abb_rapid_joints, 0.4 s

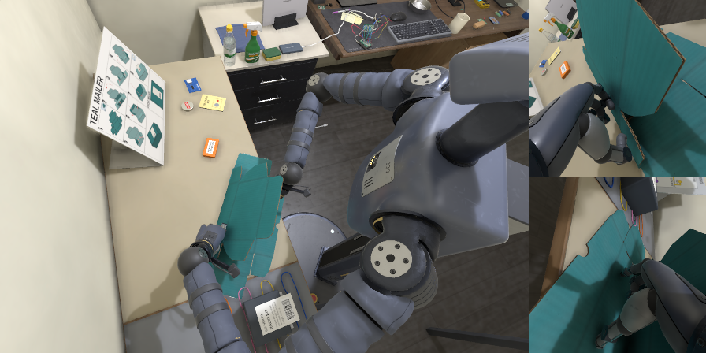R joints 53 21 -107 106 10 -37 8, 356 91 832, 49 11 -87, -19 98 1, 74, tips 15 -14 122, 15 105 124, 6 44 74, -10 40 66, -22 39 59. L joints 47 61 -77 99 97 -49 -63, 426 241 861, 1 7 -100, -7 100 7, 27, tips 16 -17 106, 16 -76 107, 6 -44 74, -9 -40 66, -22 -39 59. Torso joints 798. Base. Camera 313 380 1747, 6 -44 -90, -92 -38 12
T_ROB_R: MoveAbsJ [52.8,20.7,-107.3,106.1,10.3,-37.4,8.0], vmax, fine, tool0;
T_ROB_R: g_MoveTo 74.0;
T_ROB_R: Set_thumb [14.7,-14.4,122.2];
T_ROB_R: Set_index [15.2,105.3,123.6];
T_ROB_R: Set_middle [6.0,43.9,74.4];
T_ROB_R: Set_ring [-9.7,40.2,66.3];
T_ROB_R: Set_little [-21.6,38.7,59.4];
T_ROB_L: MoveAbsJ [46.8,60.9,-76.6,98.7,96.5,-48.9,-63.2], vmax, fine, tool0;
T_ROB_L: g_MoveTo 27.4;
T_ROB_L: Set_thumb [16.3,-17.4,106.4];
T_ROB_L: Set_index [16.2,-76.0,106.9];
T_ROB_L: Set_middle [6.2,-43.6,74.3];
T_ROB_L: Set_ring [-9.5,-40.1,65.7];
T_ROB_L: Set_little [-21.7,-39.0,59.4];
Set_torso [797.9];
Set_base [0.0,0.0,0.0];

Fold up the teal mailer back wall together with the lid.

T_ROB_R: MoveAbsJ [51.6,20.3,-107.6,103.6,10.2,-36.4,8.3], vmax, fine, tool0;
T_ROB_R: g_MoveTo 58.8;
T_ROB_R: Set_thumb [32.0,4.7,126.2];
T_ROB_R: Set_index [22.0,90.8,127.7];
T_ROB_R: Set_middle [6.0,43.9,74.3];
T_ROB_R: Set_ring [-9.6,40.4,66.5];
T_ROB_R: Set_little [-21.5,38.7,59.3];
T_ROB_L: MoveAbsJ [45.5,61.2,-77.3,99.7,95.5,-48.0,-62.8], vmax, fine, tool0;
T_ROB_L: g_MoveTo 27.3;
T_ROB_L: Set_thumb [16.3,-17.1,106.2];
T_ROB_L: Set_index [16.0,-76.3,106.9];
T_ROB_L: Set_middle [6.1,-44.0,74.7];
T_ROB_L: Set_ring [-9.5,-40.0,65.8];
T_ROB_L: Set_little [-21.4,-38.4,59.5];
Set_torso [796.5];
Set_base [-0.1,0.0,0.0];
